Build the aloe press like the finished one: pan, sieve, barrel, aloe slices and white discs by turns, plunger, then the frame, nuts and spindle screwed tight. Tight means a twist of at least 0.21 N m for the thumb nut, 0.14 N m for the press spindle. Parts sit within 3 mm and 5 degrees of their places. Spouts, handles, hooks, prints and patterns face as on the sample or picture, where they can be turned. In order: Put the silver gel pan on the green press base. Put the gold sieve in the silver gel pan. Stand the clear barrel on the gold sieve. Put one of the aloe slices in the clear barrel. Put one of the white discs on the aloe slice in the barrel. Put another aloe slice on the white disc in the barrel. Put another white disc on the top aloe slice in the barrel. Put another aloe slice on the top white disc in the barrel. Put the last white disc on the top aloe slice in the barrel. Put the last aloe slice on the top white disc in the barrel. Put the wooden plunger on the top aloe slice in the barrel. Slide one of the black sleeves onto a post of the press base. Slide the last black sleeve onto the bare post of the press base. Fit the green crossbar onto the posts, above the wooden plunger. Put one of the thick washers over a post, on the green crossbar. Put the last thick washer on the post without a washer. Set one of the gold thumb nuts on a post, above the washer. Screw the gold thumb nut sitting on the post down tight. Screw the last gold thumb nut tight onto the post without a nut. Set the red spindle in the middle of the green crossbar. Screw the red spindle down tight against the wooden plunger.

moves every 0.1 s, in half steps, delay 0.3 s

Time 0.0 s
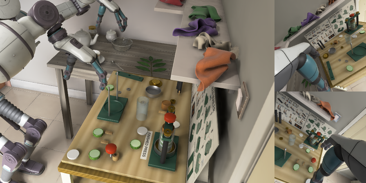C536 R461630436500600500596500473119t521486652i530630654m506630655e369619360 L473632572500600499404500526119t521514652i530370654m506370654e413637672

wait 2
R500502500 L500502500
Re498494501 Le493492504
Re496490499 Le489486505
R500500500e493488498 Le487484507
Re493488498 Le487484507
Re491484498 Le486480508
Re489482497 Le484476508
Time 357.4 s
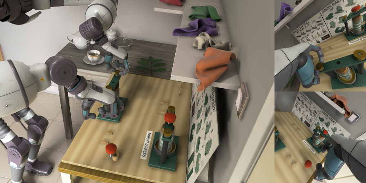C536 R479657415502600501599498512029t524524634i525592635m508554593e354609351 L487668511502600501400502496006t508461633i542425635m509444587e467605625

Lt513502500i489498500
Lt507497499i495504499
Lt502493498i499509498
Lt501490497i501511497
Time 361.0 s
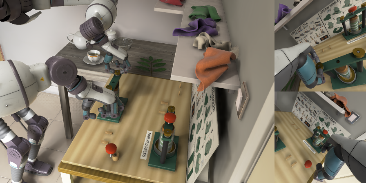C536 R479657415502600501599498512029t524524634i525592635m508554593e354609351 L487668511502600501400502503011t524464633i526421635m509446587e466605627

L502498498500530500500t500483493i503517492m500500496
L502498498498530500500
L502498498498530502500m500499498
L502498498498522502500
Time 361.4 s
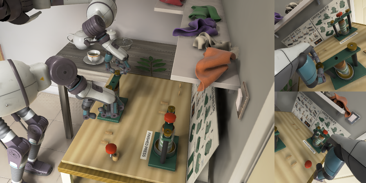C536 R479657415502600501599497512029t524524634i525592635m508554593e354609351 L488668511503600501403503525010t527464633i526421635m509446582e463604633

L500498500498514500500
L500498498500512500500
L500498498500512500500
L500498500500512500500
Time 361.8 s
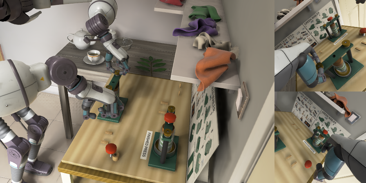C536 R479657415502600501599498512029t524524634i525592635m508554593e354609351 L488668511502600500409502541010t528463633i526422635m509445579e459604638

L500498500500510500500t497483492m500499499
L500498500500510502500
L500498500500512502500e494490510
L500498500498512500500
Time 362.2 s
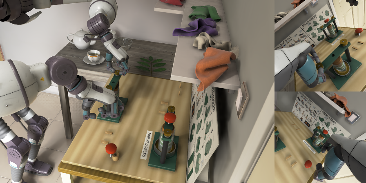C536 R479657415502600501599498512029t524524634i525592635m508554593e354609351 L488668511503600500412503548010t528463633i526421635m509445579e458604640

L500498498498512500500
L500498500500512500500
L500498500500512500500
L500498500500512502500
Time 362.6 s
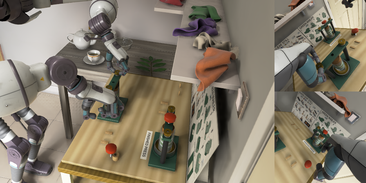C536 R479657415502600501599498512029t524524634i525592635m508554593e354609351 L488668511503600499416503554010t528463633i526421635m509444579e457603642

L500498500500512502500
L500498500500512500500
L500500500500496500500t495483492
hold
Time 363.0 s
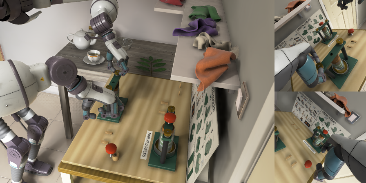C536 R479657415502600501599498512029t524524634i525592635m508554593e354609351 L488668511502600499420502560010t528463633i526421635m509444579e456603643

hold
hold
hold
L500500500500514500500
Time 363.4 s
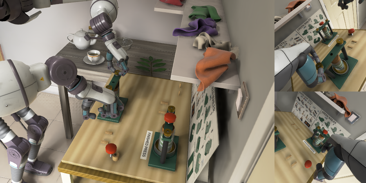C536 R479657415502600501599497512029t524524634i525592635m508554593e354609351 L488668511503600499419503559010t527463633i526421635m509444579e456603643

L500500500500526500500
L502500500500530502500
L502500500500530502500
L500500500498530500500e489488515
L500500500498532500500
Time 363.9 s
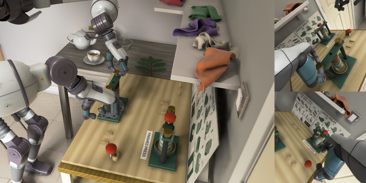C536 R479657415502600501599498512029t524524634i525592635m508554593e354609351 L488668511503600499424503565010t527463633i526421635m509444579e455603644

L500500500500532502500i503518491
L500500500500528502500
L502500500500518500500
hold
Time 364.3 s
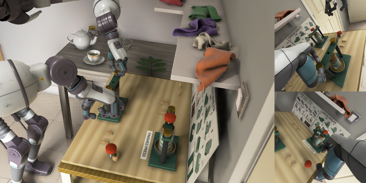C536 R479657415502600501599497512029t524524634i525592635m508554593e354609351 L488668511503600498437503578010t527463633i526421635m509444579e453601647

hold
hold
L502500502500514502500t495484492i504518490
L502500502501526504500
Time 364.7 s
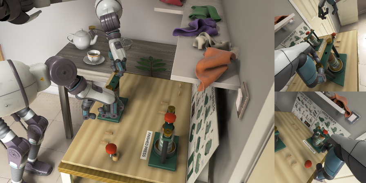C536 R479657415502600501599497512029t524524634i525592635m508554593e354609351 L488668510503600498450503587010t527463633i526421636m509444579e453601647

L502500502501530504500
L502500502500528502500
L507500503500518502500
hold
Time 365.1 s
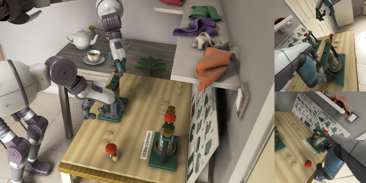C536 R479657415502600501599497512029t524524634i525592635m508554593e354609351 L487668510502600498458503591010t528463633i527421636m509444579e453601647

hold
L502502502500500500500
hold
Lt494485493
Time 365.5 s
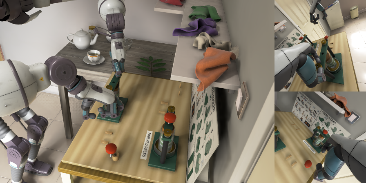C536 R479657415503600501599497512029t524524634i525592635m508554593e354609351 L487668510502600497470503595009t527462633i528422635m509444579e453601647

L504500501
Lt497488495i502515492
Lt498495498i501506497
Lt501500500i500499500
Lt500501500
hold
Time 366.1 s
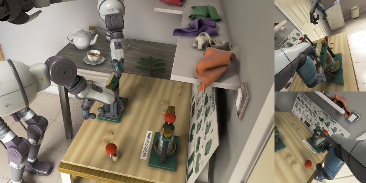C536 R479657415502600501599497512029t524524634i525592635m508554593e354609351 L487668510503600497469504595009t526462633i528422635m509444579e453601647

Lt499501500i500499500
Lt499503501i500498500
Lt498507501i499493500m500501503
Lt496508501i498493500m500502508
